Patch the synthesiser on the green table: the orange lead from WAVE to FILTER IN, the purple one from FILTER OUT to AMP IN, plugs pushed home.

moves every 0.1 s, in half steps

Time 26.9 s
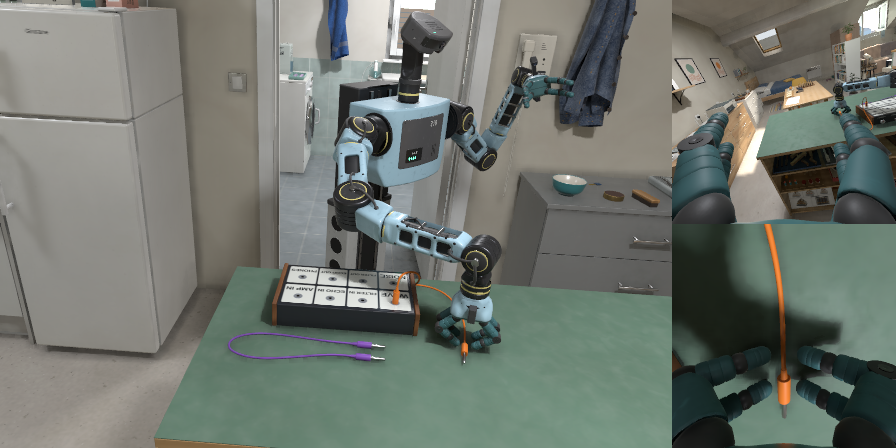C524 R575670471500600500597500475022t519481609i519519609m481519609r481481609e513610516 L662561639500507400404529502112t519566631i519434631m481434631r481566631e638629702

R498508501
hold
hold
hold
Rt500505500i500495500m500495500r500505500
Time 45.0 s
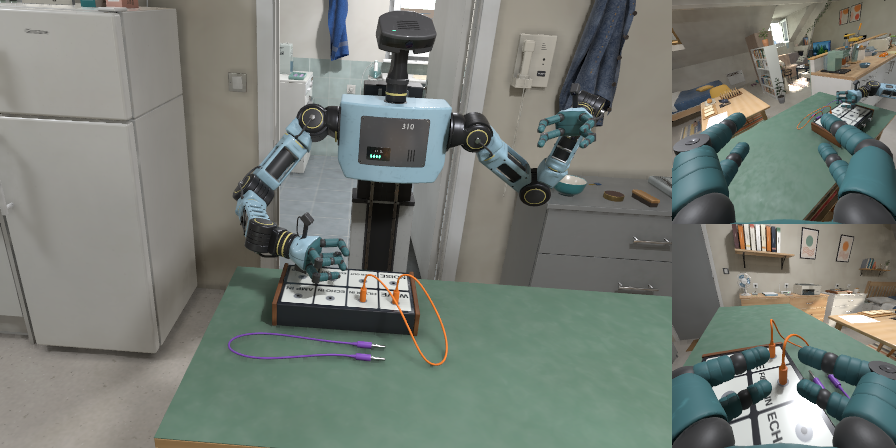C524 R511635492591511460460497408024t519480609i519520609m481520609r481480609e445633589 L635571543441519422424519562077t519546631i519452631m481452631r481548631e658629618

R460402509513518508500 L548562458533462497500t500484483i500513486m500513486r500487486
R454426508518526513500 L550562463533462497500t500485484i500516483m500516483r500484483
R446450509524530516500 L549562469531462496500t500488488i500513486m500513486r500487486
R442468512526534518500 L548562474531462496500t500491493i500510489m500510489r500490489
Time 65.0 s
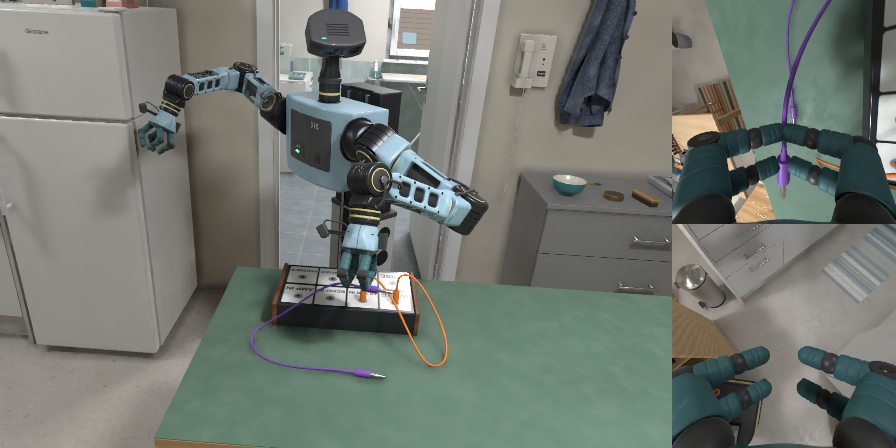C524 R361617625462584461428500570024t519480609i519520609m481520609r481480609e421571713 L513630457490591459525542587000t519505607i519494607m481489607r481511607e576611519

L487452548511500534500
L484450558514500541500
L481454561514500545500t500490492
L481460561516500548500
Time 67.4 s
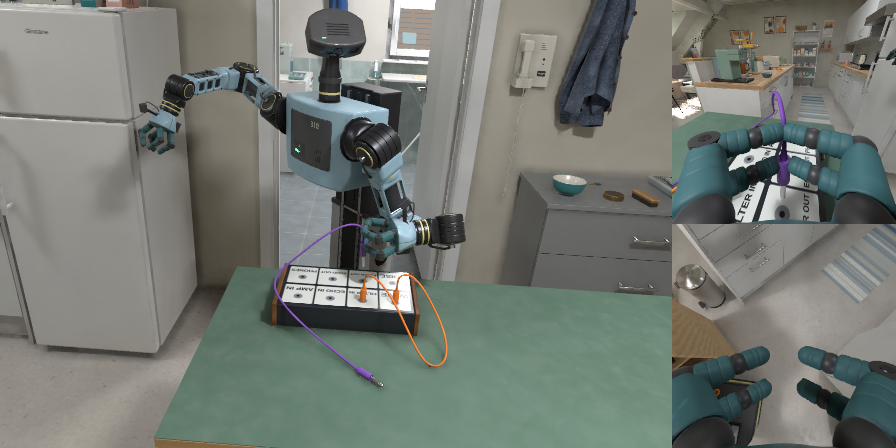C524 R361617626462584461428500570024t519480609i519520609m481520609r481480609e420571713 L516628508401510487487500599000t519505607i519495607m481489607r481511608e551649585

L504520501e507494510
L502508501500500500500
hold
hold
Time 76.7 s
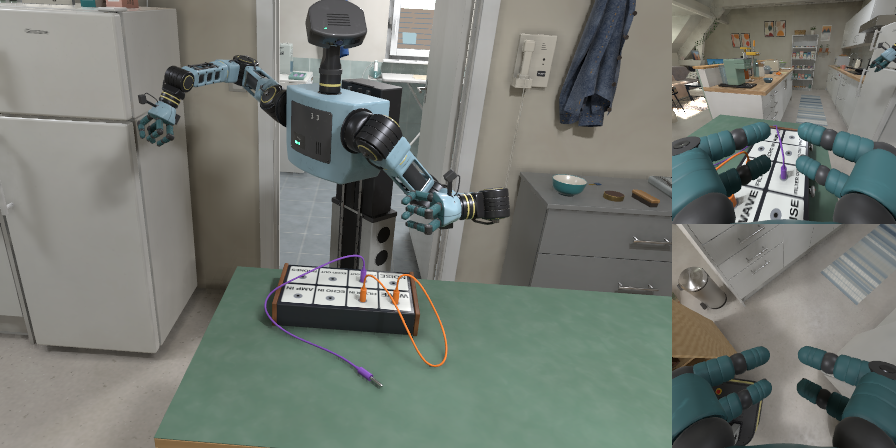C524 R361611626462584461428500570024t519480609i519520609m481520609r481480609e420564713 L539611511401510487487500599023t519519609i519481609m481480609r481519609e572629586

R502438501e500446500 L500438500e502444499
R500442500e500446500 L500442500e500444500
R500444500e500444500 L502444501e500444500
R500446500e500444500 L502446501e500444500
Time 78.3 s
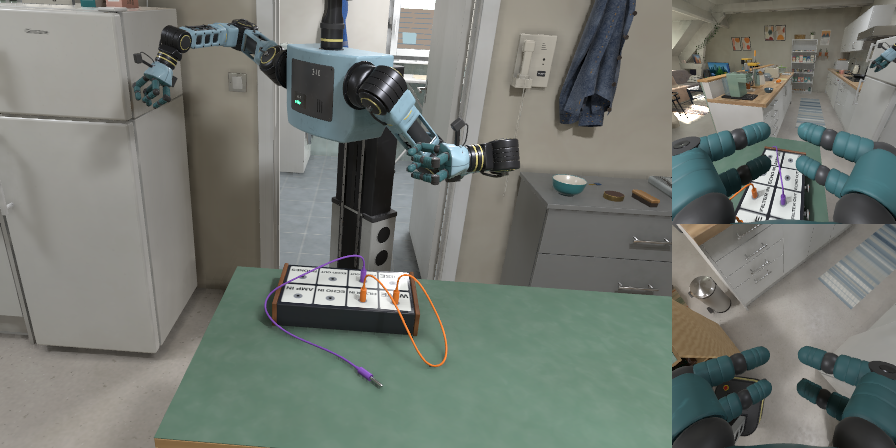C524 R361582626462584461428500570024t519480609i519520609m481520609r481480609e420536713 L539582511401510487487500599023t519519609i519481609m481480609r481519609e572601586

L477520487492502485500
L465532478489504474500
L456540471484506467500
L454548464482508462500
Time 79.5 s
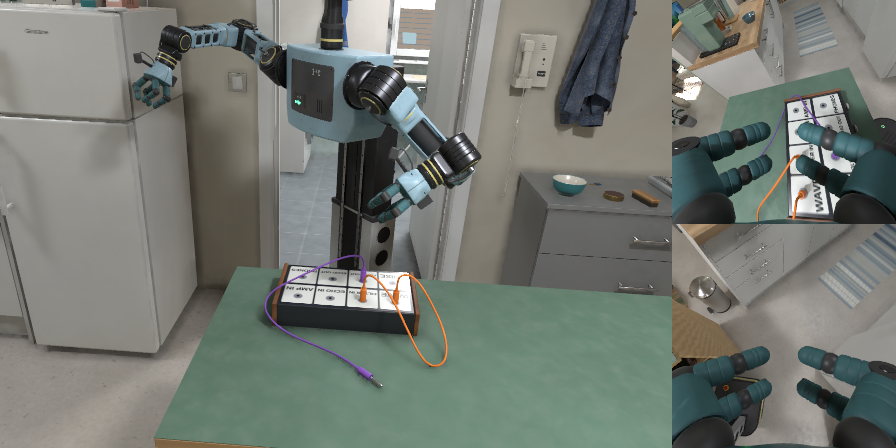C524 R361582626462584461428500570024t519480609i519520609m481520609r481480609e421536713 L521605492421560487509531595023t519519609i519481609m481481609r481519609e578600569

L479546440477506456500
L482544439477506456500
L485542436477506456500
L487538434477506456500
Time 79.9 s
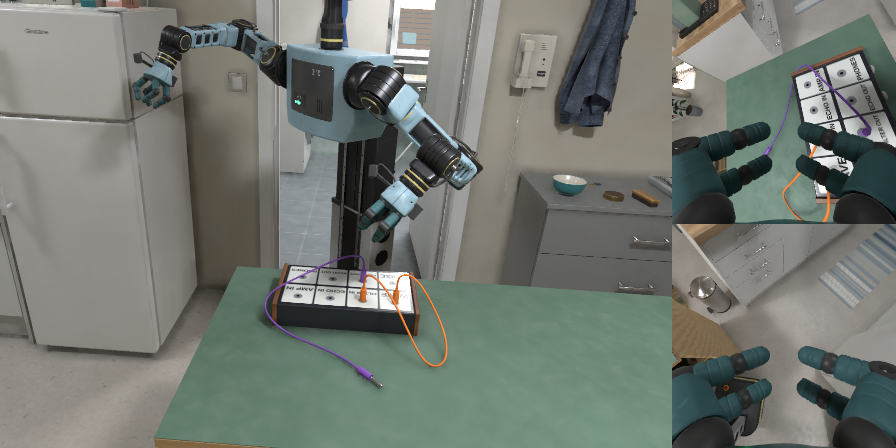C524 R361582626462584461428500570024t519480609i519520609m481520609r481480609e421536713 L517614481440577481523540589023t519519609i519481609m481481609r481519609e581597558

L490538433477508456500
R502500501 L492536431477508456500
L493536429477508456500
L493534428479506455500
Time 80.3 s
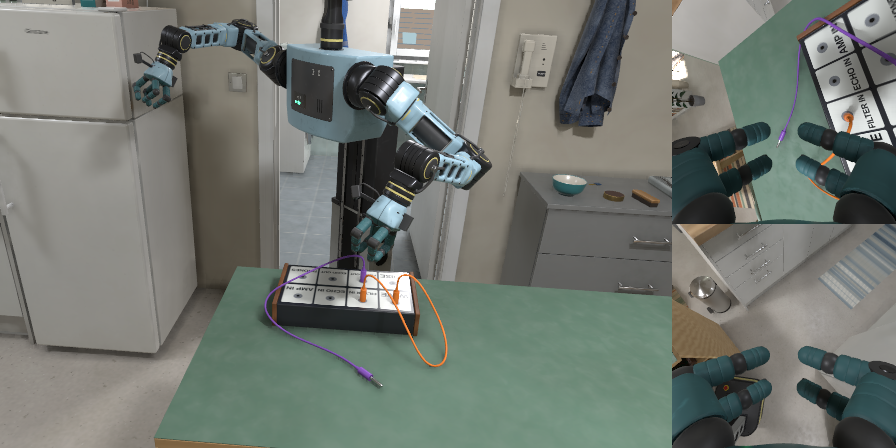C524 R361582625462584461428500570024t519480609i519520609m481520609r481480609e421536713 L516621469459587473538543582023t519519609i519481609m481481609r481519609e582592546

L494534426479508455500
L494538426481510455500
L492542423485512456500
L492552425491516456500e471434401
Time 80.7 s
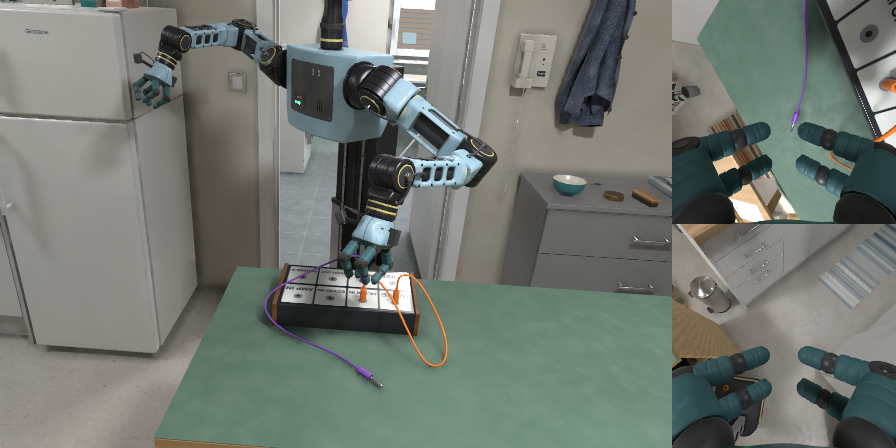C524 R361582625462584461428500570024t519480609i519520609m481520609r481480609e421536713 L515628457479592467553539575023t519519609i519481609m481481609r481519609e580585531

L492564431501520459500
L494576446514522464500
L498586462525522472500
L509586474533518480500
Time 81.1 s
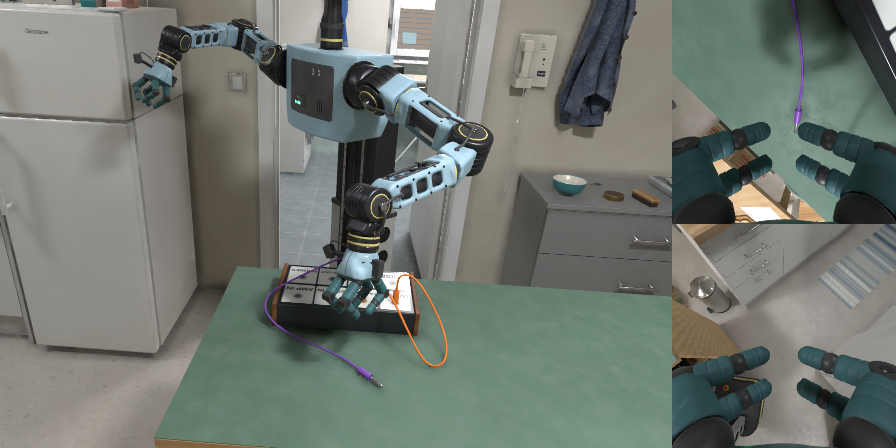C524 R361582625462584461428500570024t519480609i519520609m481520609r481480609e421536713 L512642449494597477569520569023t519519609i519481609m481481609r481519609e572573514

L517584482535514487500
L515582490534512491500
L507582498529512493500
L499574504522510496500
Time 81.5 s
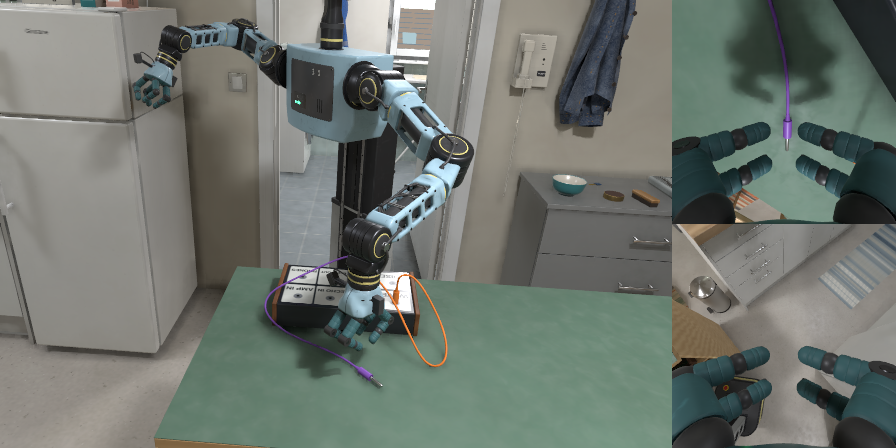C524 R361582625462584461428500570024t519480609i519520609m481520609r481480609e421536713 L515655447499600496574503567023t519519609i519481609m481481609r481519609e561578509

L497562503513508497500
L498540506
hold
hold
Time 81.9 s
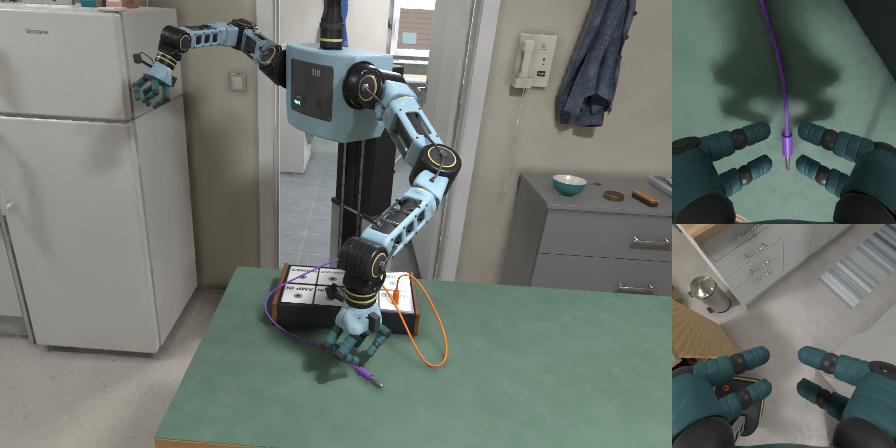C524 R361582625462584461428500570024t519480609i519520609m481520609r481480609e421536713 L515662447500600500576500565023t519519609i519481609m481481609r481519609e555584508

hold
hold
hold
L500498500
L500500500500498500500
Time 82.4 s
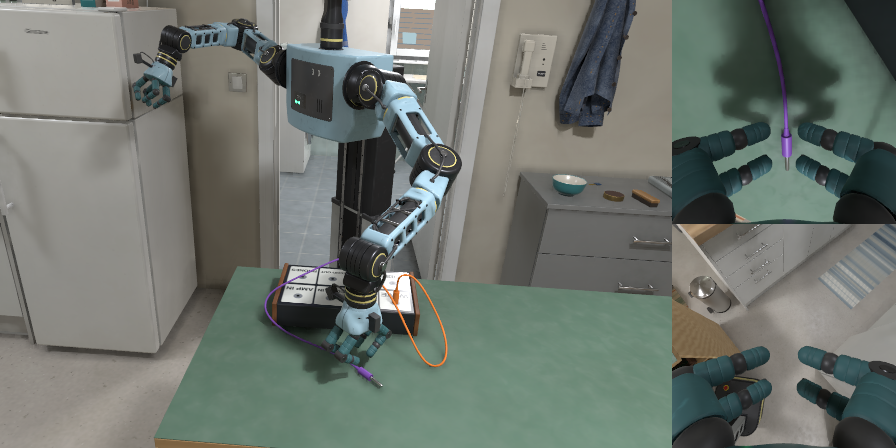C524 R361582625462584461428500570024t519480609i519520609m481520609r481480609e421536713 L515662447500600500576500565023t519519609i519481609m481481609r481519609e555584509

L501512502500496500500
L503526505500494500500
L503538505500492500500
L503542505500492500500
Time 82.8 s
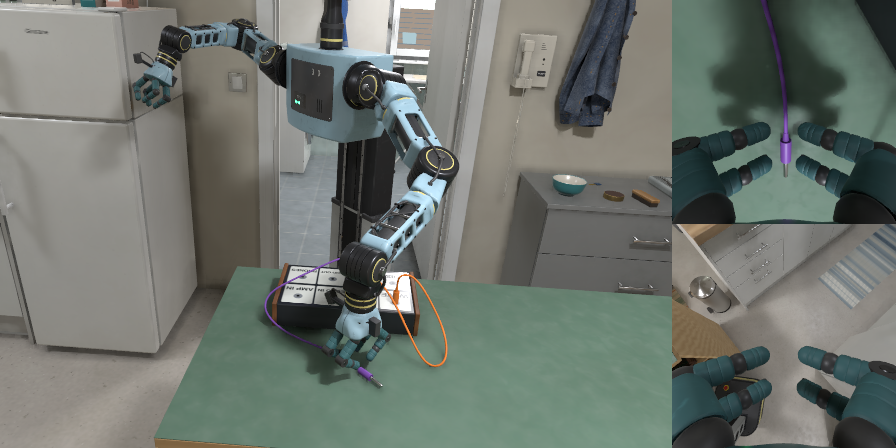C524 R361582625462584461428500570024t519480609i519520609m481520609r481480609e421536713 L515665448500600500574500567023t519519609i519481609m481481609r481519609e554586509

L501538504
L501530504
L501518502498498499500
hold
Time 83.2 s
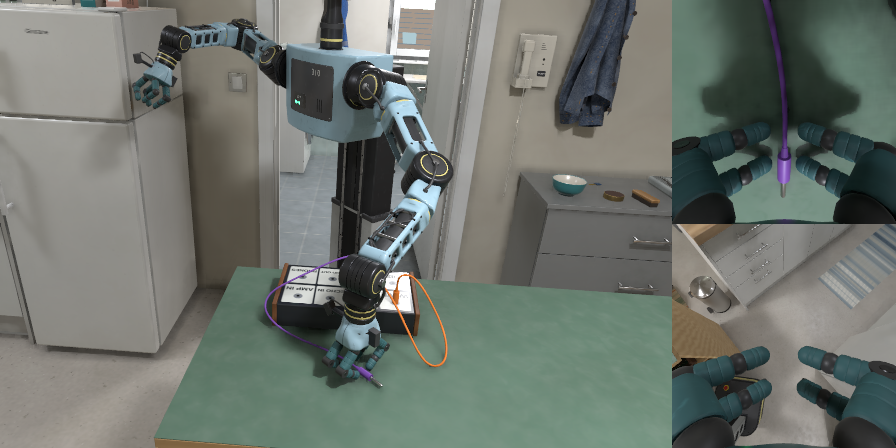C524 R361582625462584461428500570024t519480609i519520609m481520609r481480609e421536713 L515671448500600500573500569023t519519609i519481609m481481609r481519609e551589510

hold
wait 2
Lt500495500i500505500m500505500r500495500
hold
Lt500495500i500505500m500505500r500495500
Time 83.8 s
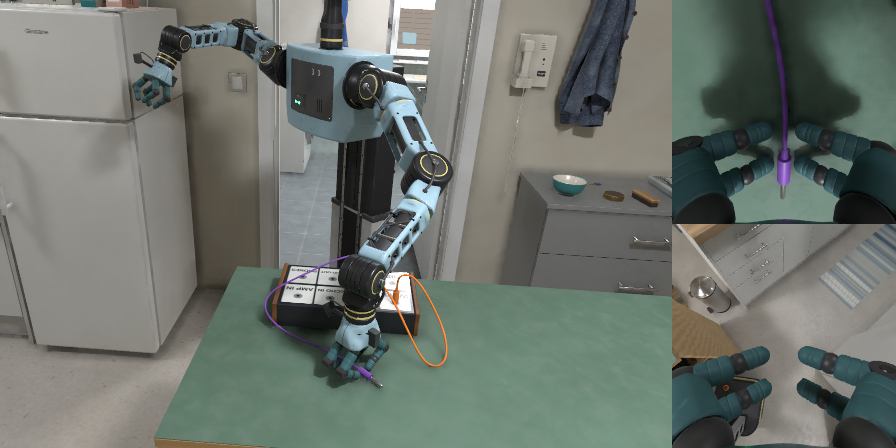C524 R361582625462584461428500570024t519480609i519520609m481520609r481480609e421536713 L515671448500600500572500569018t519517609i519482609m481483609r481517609e551589510

Lt500495500i500505500m500505500r500495500
Lt500495500i500505500m500505500r500495500
Lt500495500i500505500m500500501r500501500
Lt500495500i500505500m500499500r500501500
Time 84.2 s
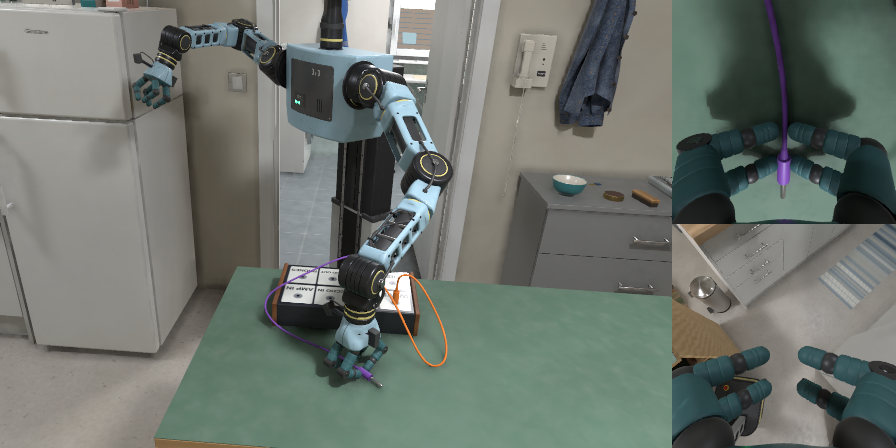C524 R361582625462584461428500570024t519480609i519520609m481520609r481480609e421536713 L515671448500600500572500569005t519510609i519489609m481487610r481513610e551589510

Lt500495500i500505500
Lt500495500i500505500
Lt500495500i500505500
Lt500497497i500505496m500505497r500495497
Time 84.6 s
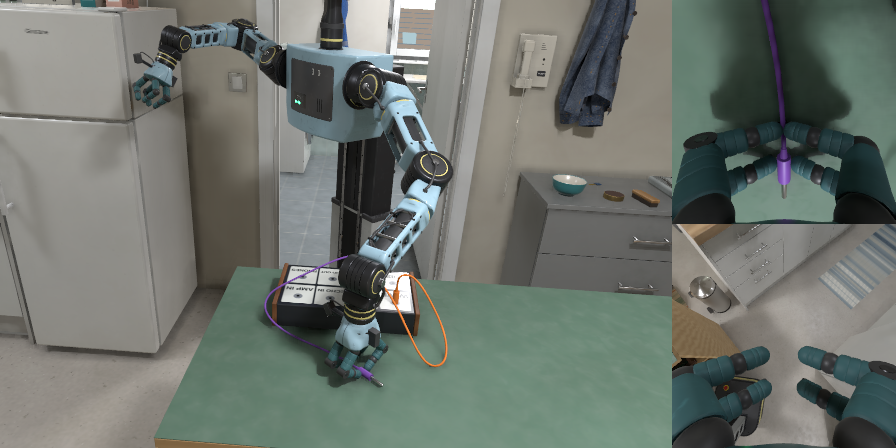C524 R361582626462584461428500570024t519480609i519520609m481520609r481480609e421536713 L515671448500600500572500569000t519507610i519491610m481486609r481514609e551589510

Lt500492492i500513489m500513491r500487491
Lt500488488i500519482m500519485r500481485
Lt500487488i500519482m500519484r500482484
L501498502t500488490i500517484m500518485r500482486
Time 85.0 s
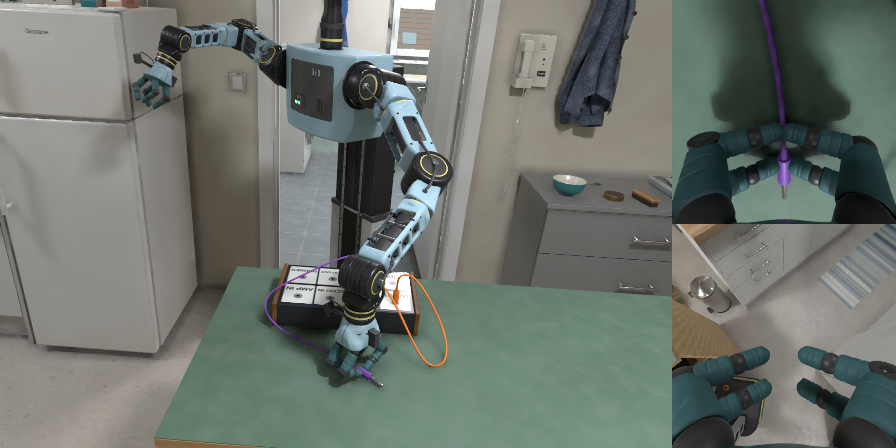C524 R361582625462584461428500570024t519480609i519520609m481520609r481480609e421536713 L515671448500600500572500569000t519505607i519494608m481489608r481511607e551589510

L501488502r500483486
L502472501498498501500
L500454500491492504500
L499440502484484506500
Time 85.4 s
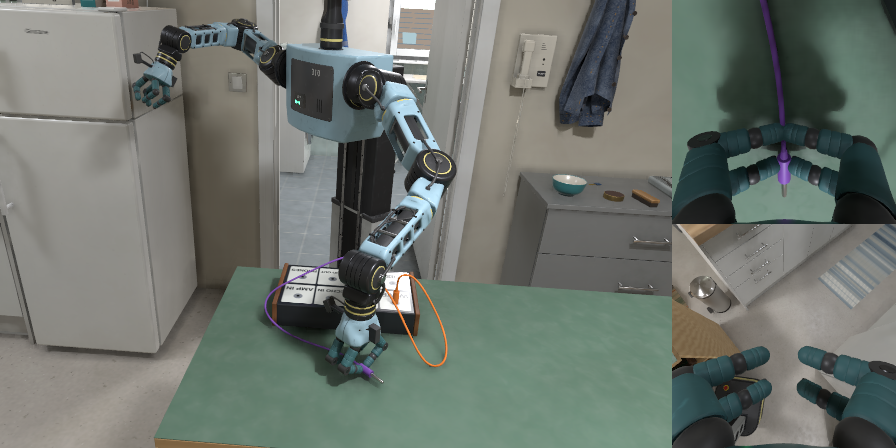C524 R361582625462584461428500570024t519480609i519520609m481520609r481480609e421536713 L515668448500600498571502570000t519505607i519494608m481489608r481511607e554587510

L499436504478478506500
L498436506473474509500
L498442506471472508500
L498446506473474509500
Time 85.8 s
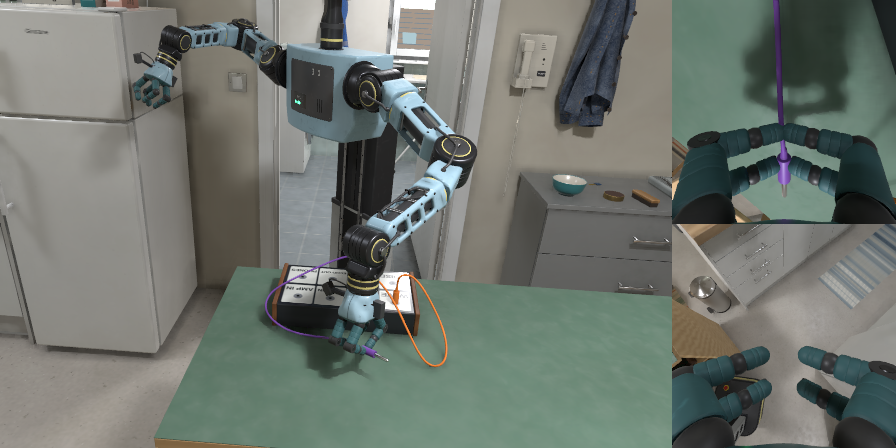C524 R361582625462584461428500570024t519480609i519520609m481520609r481480609e421536713 L515658448497599483560515578000t519505607i519494608m481489608r481511607e565578511

L498454506475476510500
L500462506479480509500
L500470506481484507500
L501476504486488505500e515474504
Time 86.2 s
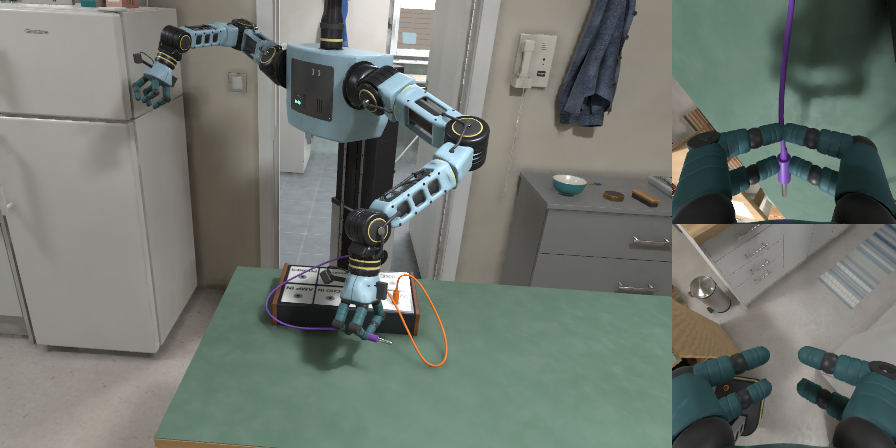C524 R361582625462584461428500570024t519480609i519520609m481520609r481480609e421536713 L515652448496595471550527582000t519505607i519494608m481489608r481511607e570568511

L503484503491492504500e510484503
Le504494501
hold
hold
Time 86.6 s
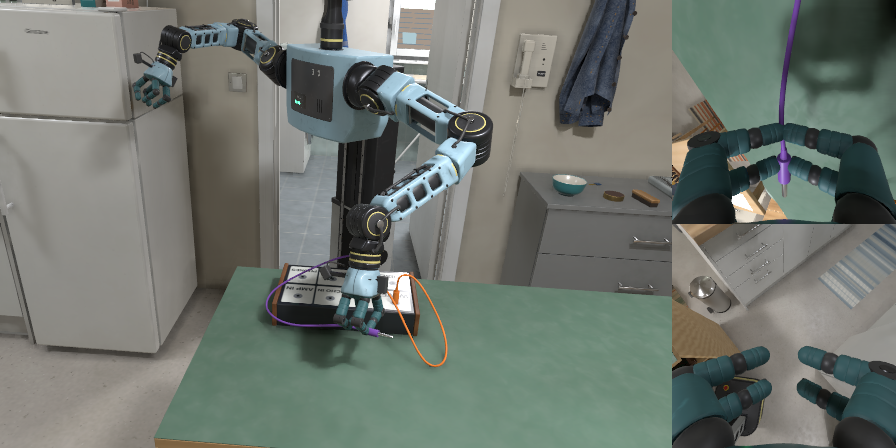C524 R361582625462584461428500570024t519480609i519520609m481520609r481480609e421536713 L515649448495594465546533583000t519505607i519494608m481489608r481511607e572567512

L501498502
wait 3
L489492509500496506500
L474486520500492515500
L456476531499488525500
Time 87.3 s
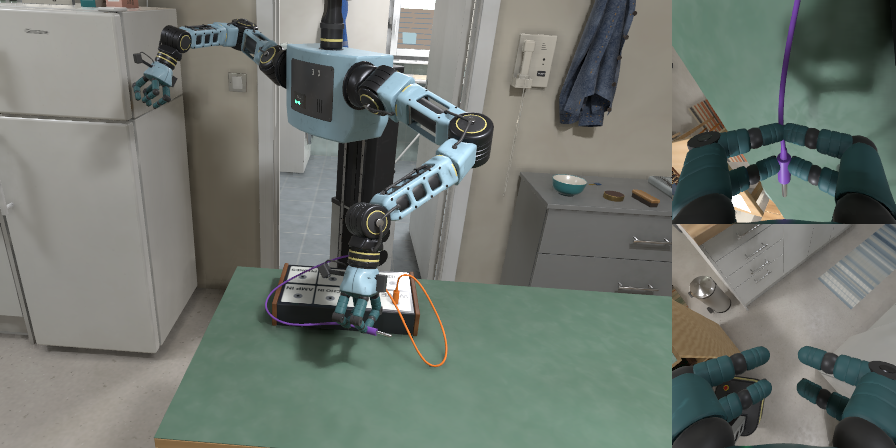C524 R361582625462584461428500570024t519480609i519520609m481520609r481480609e421536713 L513648449493594466543534584000t519505607i519494608m481489608r481511607e572568513

L444468538497484532500
L436462544498482539500
L431458545496480543500
L431456545498480545500e518542540
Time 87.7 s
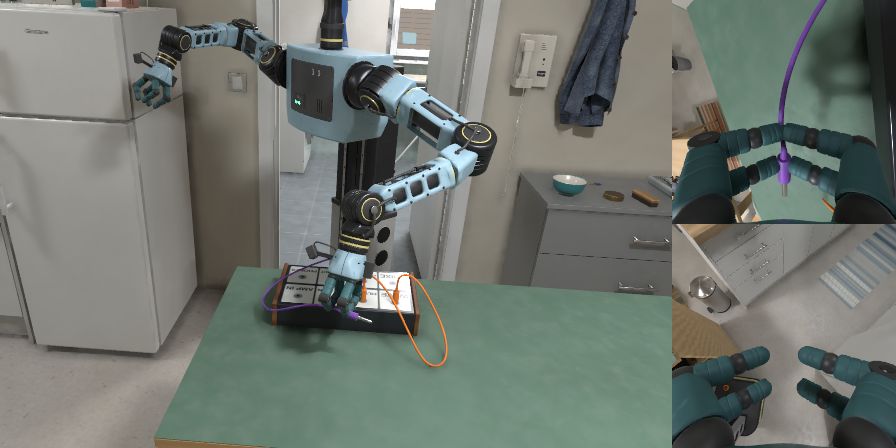C524 R361582625462584461428500570024t519480609i519520609m481520609r481480609e421536713 L503643456478590463527542587000t519505607i519494608m481489608r481511607e576575518

L431456545498480545500e514542539
L434456544498478545500e512544541
L436456543497478547500e507548543
L441456542497480547500
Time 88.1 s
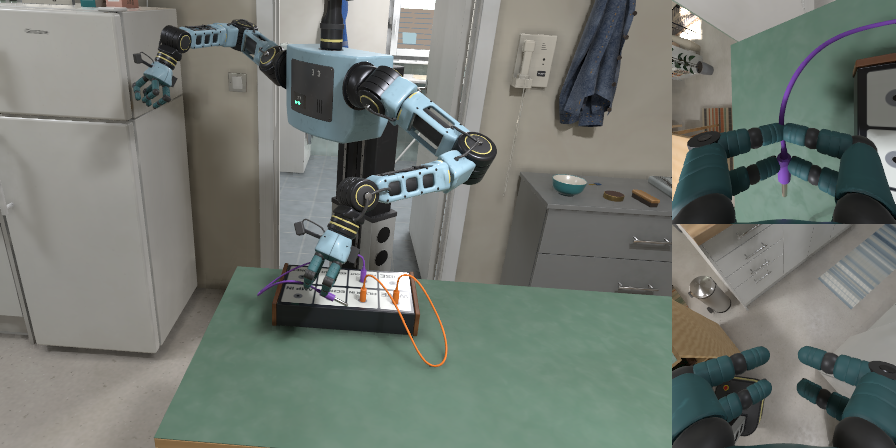C524 R361582625462584461428500570024t519480609i519520609m481520609r481480609e420536713 L492636462463584459508547588000t519505607i519494608m481489608r481511607e578582525

L446458539497480547500
L452460539498480545500
L456464538498480545500
L461466537498478545500
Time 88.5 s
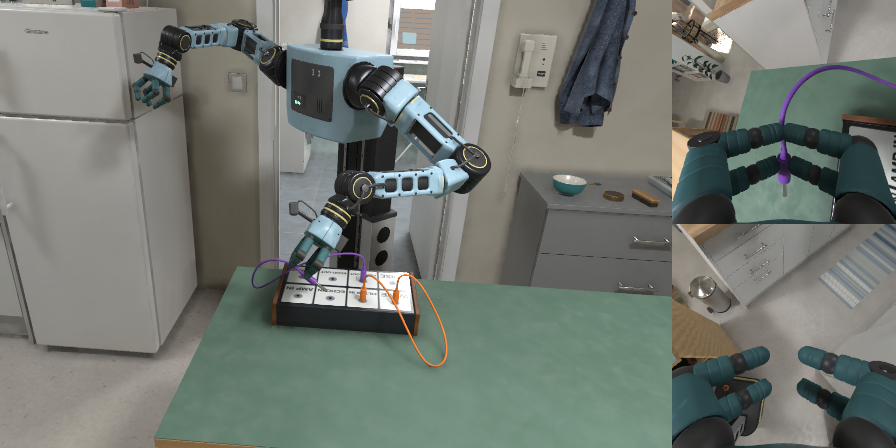C524 R361582625462584461428500570024t519480609i519520609m481520609r481480609e421536713 L482629469447570452482546587000t519505607i519494608m481489608r481511607e578591534

L466468534497478547500
L472470534497478547500
L478472533495480546500
L485474533496480545500
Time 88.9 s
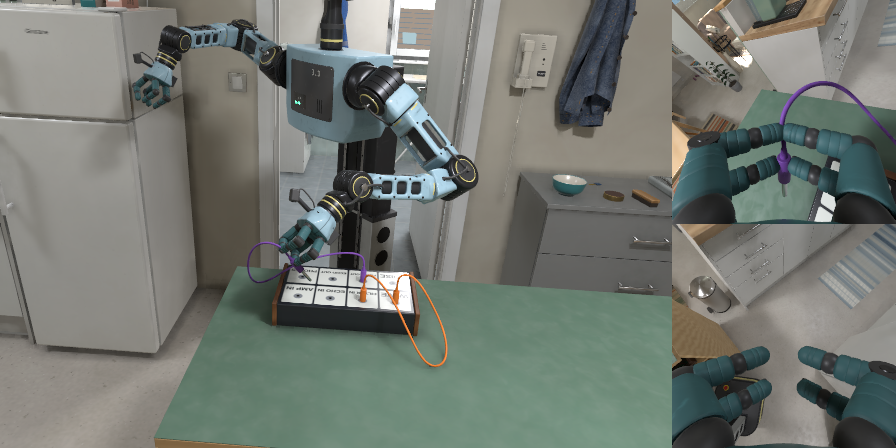C524 R361582625462584461428500570024t519480609i519520609m481520609r481480609e420536713 L477624474438556445463541584000t519505607i519494608m481489608r481511607e575601547

L489476532496478545500
L495478532498478545500
L502482532498478545500
L510488532498478545500
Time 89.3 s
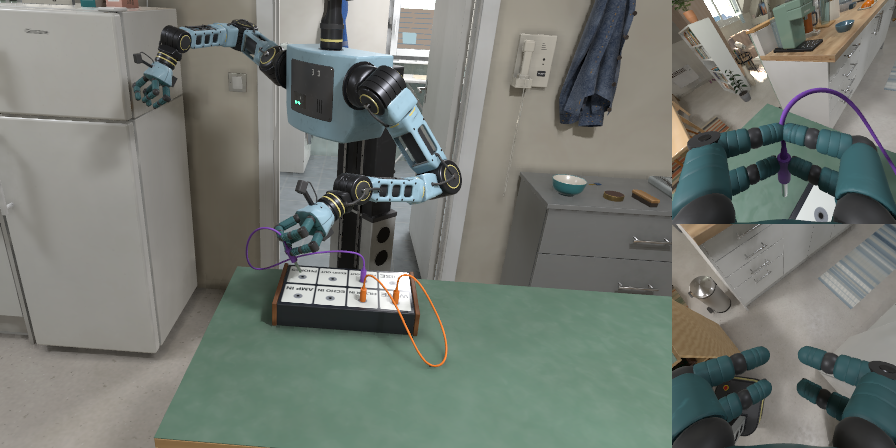C524 R361582625462584461428500570024t519480609i519520609m481520609r481480609e421536713 L475619479433537436442528576000t519505607i519494608m481489608r481511607e570608564

L515496529496480545500
L521508529496480545500
L524522527496480543500
L525544523498482537500
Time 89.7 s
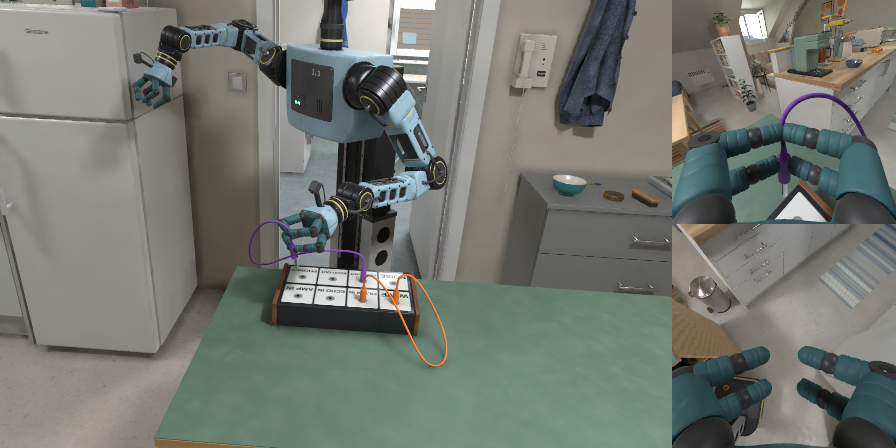C524 R361582626462584461428500570024t519480609i519520609m481520609r481480609e421536713 L478620484434519427428513568000t519505607i519494608m481489608r481511607e565609581

L521560520498486529500
L515564513
L509556507499496510500
L506536502
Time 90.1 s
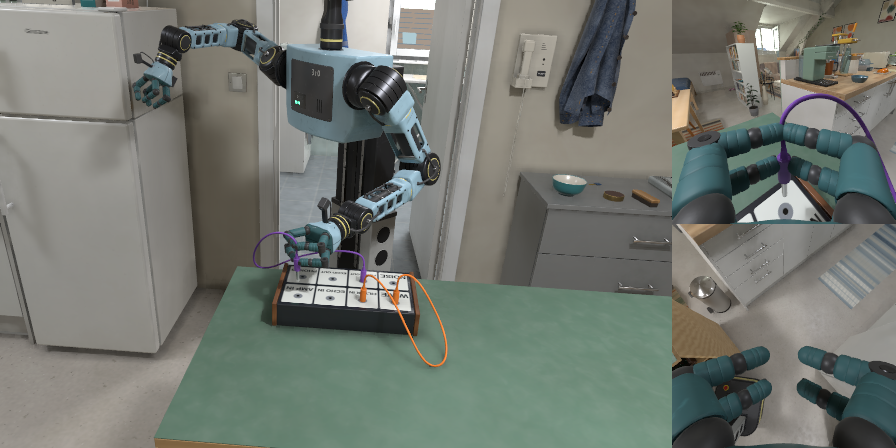C524 R361582626462584461428500570024t519480609i519520609m481520609r481480609e421536713 L480629486437510423423504564000t519505607i519494608m481489608r481511607e562608587

L504518501
hold
L502502501
hold
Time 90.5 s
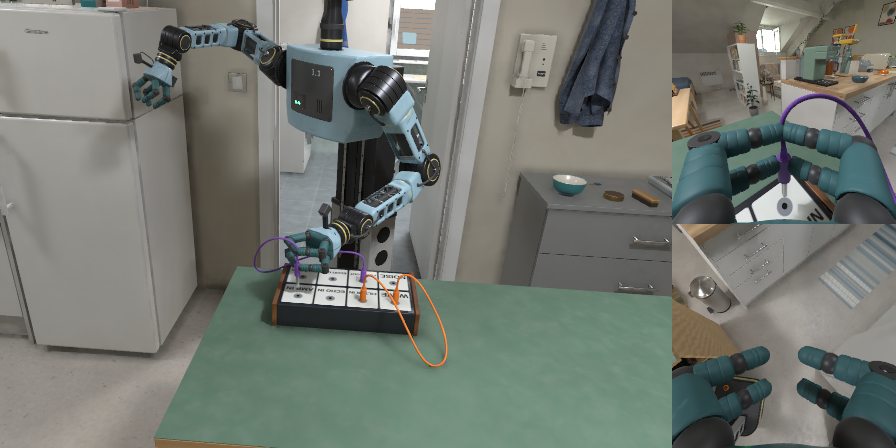C524 R361582626462584461428500570024t519480609i519520609m481520609r481480609e421536713 L480631487437510423423503564000t519505607i519494608m481489608r481511607e562608587

hold
hold
hold
hold
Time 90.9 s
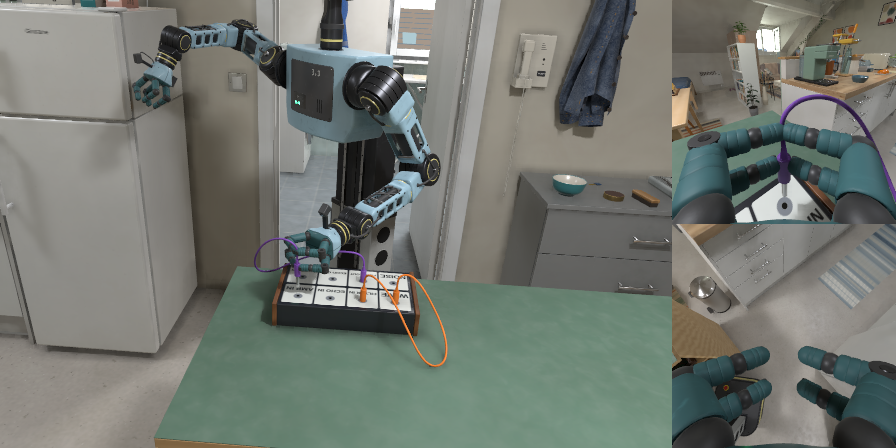C524 R361582626462584461428500570024t519480609i519520609m481520609r481480609e421536713 L480631486437510423423503564000t519505607i519494608m481489608r481511607e562608587

hold
hold
hold
L502510501
L504520501
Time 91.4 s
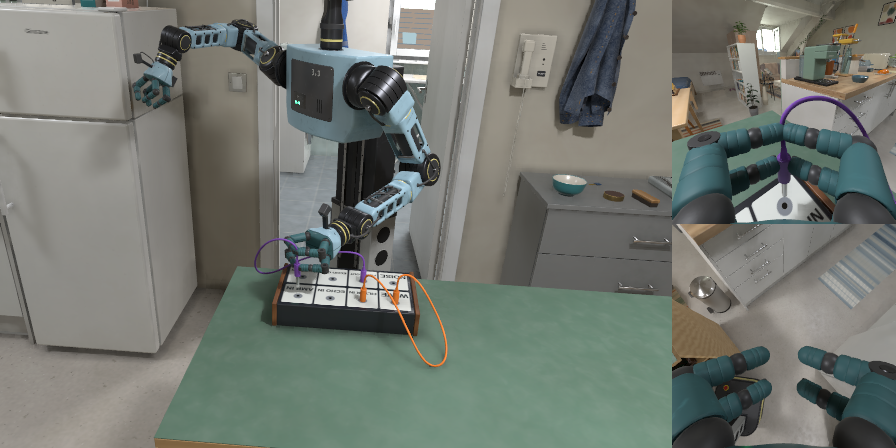C524 R361582626462584461428500570024t519480609i519520609m481520609r481480609e421536713 L480631486437510423423503564000t519505607i519494608m481489608r481511607e562608587

L504526501
L504528501
L502524501
L502520501
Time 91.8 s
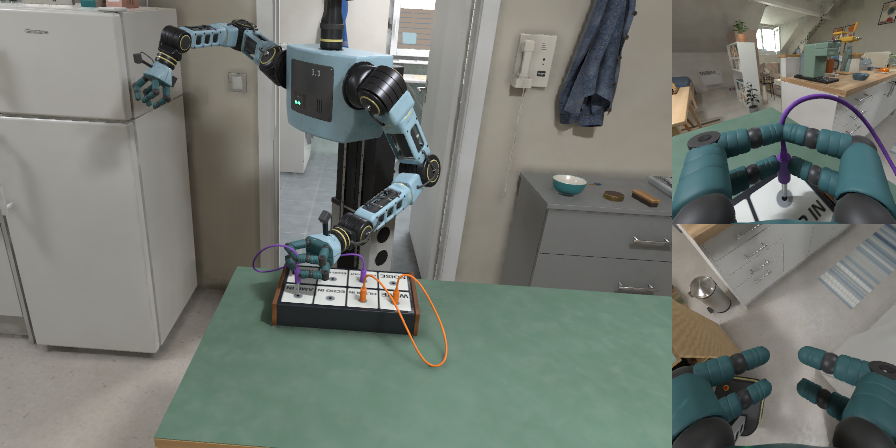C524 R361582626462584461428500570024t519480609i519520609m481520609r481480609e421536713 L481635487437510423423503564000t519505607i519494608m481489608r481511607e562609586

L502516501
L504514501
L504510501
hold
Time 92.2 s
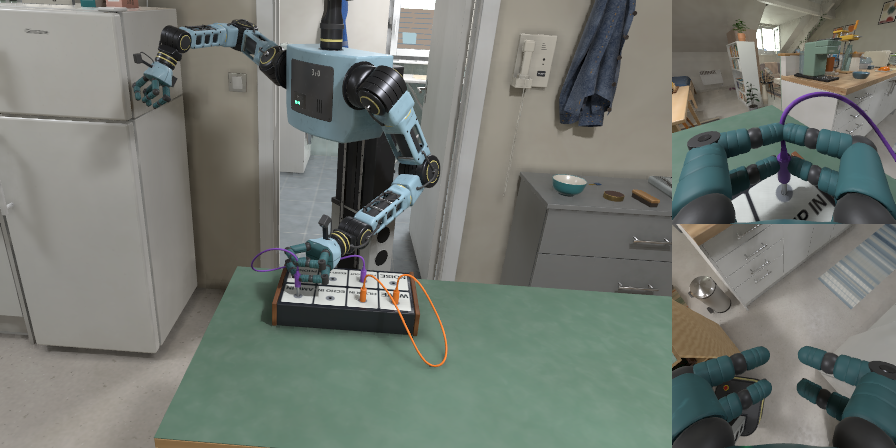C524 R361582626462584461428500570024t519480609i519520609m481520609r481480609e421536713 L481638487437510423423503564000t519505607i519494608m481489608r481511607e562609585

hold
hold
hold
L502508501
L504516501
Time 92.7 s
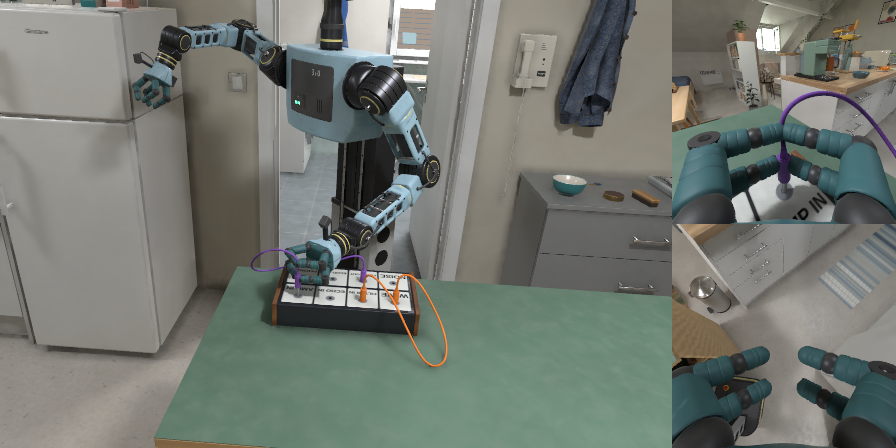C524 R361582626462584461428500570024t519480609i519520609m481520609r481480609e421536713 L481639487437510423423503564000t519505607i519494608m481489608r481511607e562609585

L504522501
L504526501
L504532501
L502534501
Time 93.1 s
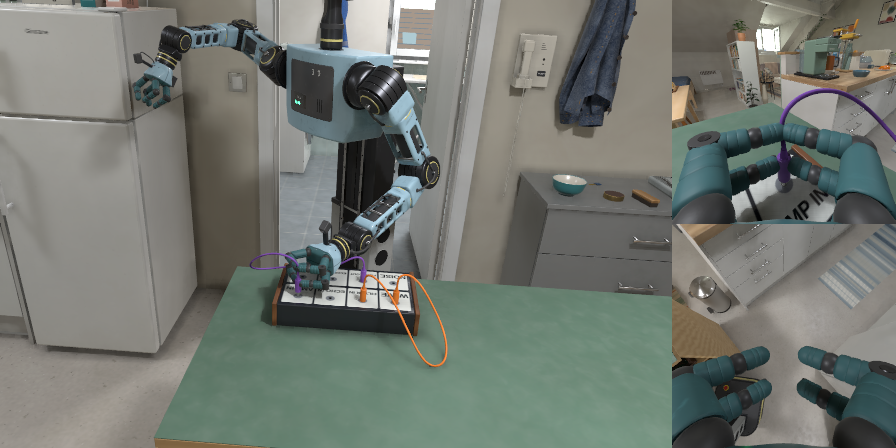C524 R361582626462584460428501570024t519480609i519520609m481520609r481480609e421536713 L481642487437509423423503564000t519505607i519494608m481489608r481511607e561610584

L502538501
L502538499
L502530499
hold
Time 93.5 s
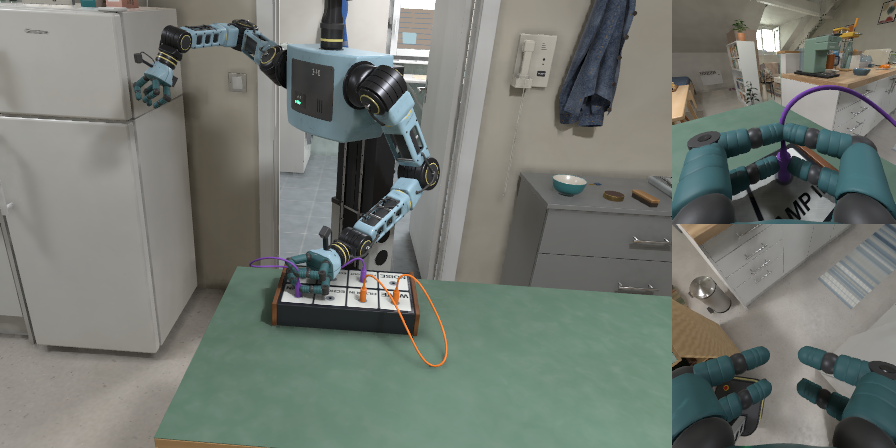C524 R361582626462584460428501570024t519480609i519520609m481520609r481480609e421536713 L481645487437509423423503564000t519505607i519494608m481489608r481511607e561610583

hold
hold
hold
L501508498
L501496498t500490491i500516485m500517485r500484487
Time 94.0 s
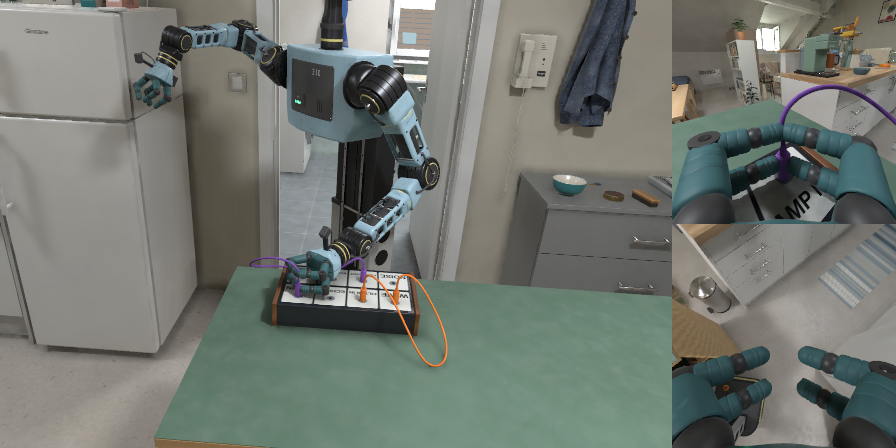C524 R361582626462584460428501570024t519480609i519520609m481520609r481480609e420536713 L481645487437509423423503564000t519505607i519494608m481489608r481510607e561610583

L501494498t500491493i500514488m500515488r500487490
Lt500493495i500511491m500512491r500489493
Lt500495497i500508494m500510494r500492495
L502496501t500497498i500506496m500507496r500495497
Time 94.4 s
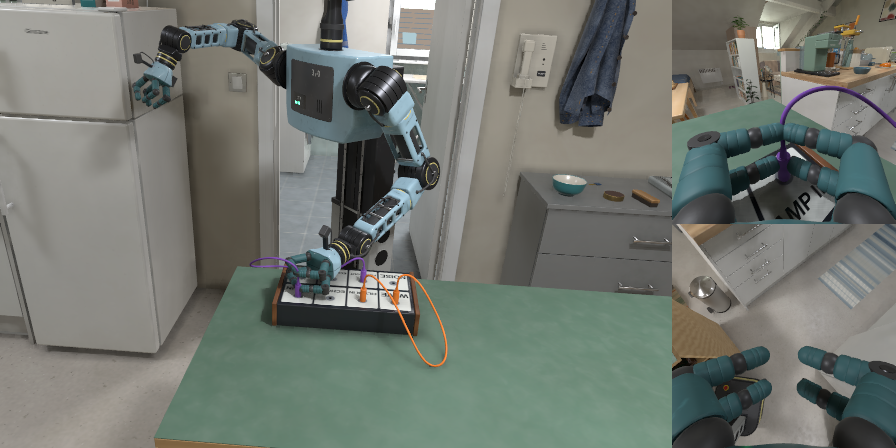C524 R361582625462584461428500570024t519480609i519520609m481520609r481480609e421536713 L481645487437511423423503564000t519505608i519494608m481489609r481511607e561610584

Lt500496497m500508495r500494496
Lt500495497i500507495m500509494r500493496
Lt500496497i500506496m500507495r500494496
Lt500503499i500498498m500501497r500499498
Lt500511500i500490500m500495499r500506500
Lt500513501i500487501m500492500r500508501
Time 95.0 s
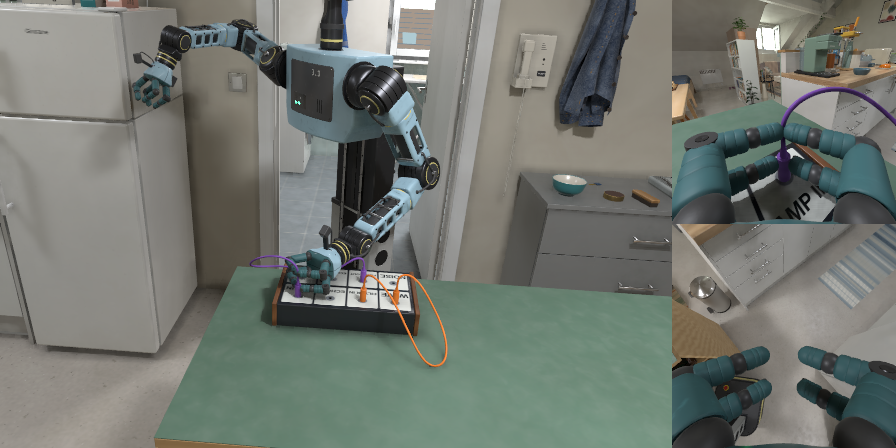C524 R361582625462584461428500570024t519480609i519520609m481520609r481480609e421536713 L481644487437510423423503564002t519509608i519491608m481487608r481513608e561610584

Lt500513501i500487501m500492501r500508502
Lt500506500i500493501m500495501r500505501
Lt500502500
Lt500499500
hold
